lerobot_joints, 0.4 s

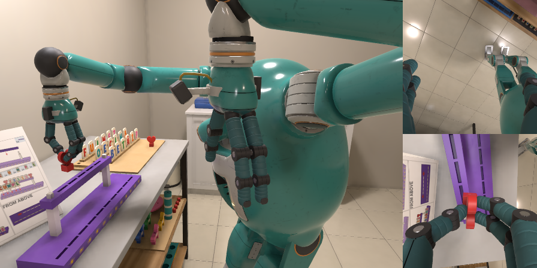R joints 95 35 -59 70 87 -103 -94, 545 -81 231, -2 0 -100, -84 54 1, 5, tips 0 -10 145, 12 14 146, -12 10 147. L joints 113 112 -77 131 -60 99 -45, 272 354 325, 0 0 -100, 0 -100 0, 126, tips 0 75 145, 12 -74 147, -12 -74 147. Torso joints 478. Base. Camera 431 703 488, -31 -91 -27, -95 32 0
{"right_j1.pos": 94.7, "right_j2.pos": 35.3, "right_j3.pos": -59.0, "right_j4.pos": 69.5, "right_j5.pos": 86.6, "right_j6.pos": -103.3, "right_j7.pos": -93.9, "right_grip.pos": 4, "right_thumb_x.pos": 0.0, "right_thumb_y.pos": -10.5, "right_thumb_z.pos": 145.1, "right_index_x.pos": 11.5, "right_index_y.pos": 13.6, "right_index_z.pos": 146.0, "right_middle_x.pos": -11.5, "right_middle_y.pos": 10.5, "right_middle_z.pos": 146.8, "left_j1.pos": 113.1, "left_j2.pos": 112.1, "left_j3.pos": -77.4, "left_j4.pos": 130.8, "left_j5.pos": -60.1, "left_j6.pos": 99.0, "left_j7.pos": -44.9, "left_grip.pos": 100, "left_thumb_x.pos": 0.0, "left_thumb_y.pos": 75.1, "left_thumb_z.pos": 145.4, "left_index_x.pos": 11.5, "left_index_y.pos": -74.0, "left_index_z.pos": 146.6, "left_middle_x.pos": -11.5, "left_middle_y.pos": -74.0, "left_middle_z.pos": 146.5, "t1.pos": 478.3, "forward.pos": 0.0, "left.pos": 0.0, "turn_left.pos": 0.0}

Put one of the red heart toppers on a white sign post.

{"right_j1.pos": 98.4, "right_j2.pos": 23.3, "right_j3.pos": -61.2, "right_j4.pos": 49.4, "right_j5.pos": 83.0, "right_j6.pos": -99.5, "right_j7.pos": -107.4, "right_grip.pos": 0, "right_thumb_x.pos": 0.0, "right_thumb_y.pos": -0.4, "right_thumb_z.pos": 140.9, "right_index_x.pos": 11.5, "right_index_y.pos": 7.0, "right_index_z.pos": 143.3, "right_middle_x.pos": -11.5, "right_middle_y.pos": 1.8, "right_middle_z.pos": 143.3, "left_j1.pos": 113.1, "left_j2.pos": 112.0, "left_j3.pos": -77.4, "left_j4.pos": 130.8, "left_j5.pos": -60.0, "left_j6.pos": 99.0, "left_j7.pos": -44.8, "left_grip.pos": 100, "left_thumb_x.pos": 0.0, "left_thumb_y.pos": 75.1, "left_thumb_z.pos": 145.4, "left_index_x.pos": 11.5, "left_index_y.pos": -74.0, "left_index_z.pos": 146.5, "left_middle_x.pos": -11.5, "left_middle_y.pos": -74.1, "left_middle_z.pos": 146.5, "t1.pos": 478.3, "forward.pos": 0.0, "left.pos": 0.0, "turn_left.pos": 0.0}
